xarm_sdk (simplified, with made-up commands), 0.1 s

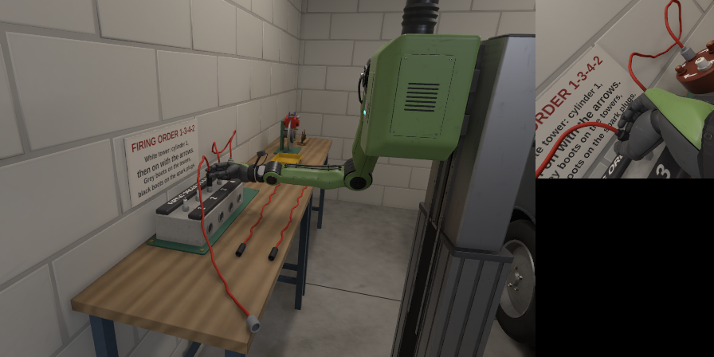R 599 -287 161, 81 57 -14, 57 -82 0, 22, tips 15 27 124, 24 64 125, 6 66 125, -10 40 62. Base. Camera 227 763 516, 15 -94 -32, -99 -17 3
arm.set_servo_cartesian([599.3, -286.7, 161.1, -179.4, -82.2, 34.3])
arm.set_gripper_position(199)
arm.move_thumb(14.9, 27.5, 124.3)
arm.move_index(24.0, 64.4, 125.1)
arm.move_middle(6.4, 65.6, 125.3)
arm.move_ring(-9.9, 40.5, 62.3)
base.move(0.0, 0.0, 0.0)

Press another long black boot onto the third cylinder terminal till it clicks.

arm.set_servo_cartesian([599.2, -287.2, 161.1, -179.2, -82.2, 34.0])
arm.set_gripper_position(150)
arm.move_thumb(14.9, 32.5, 124.3)
arm.move_index(24.0, 60.4, 125.1)
arm.move_middle(6.4, 61.5, 125.3)
arm.move_ring(-9.9, 40.5, 66.3)
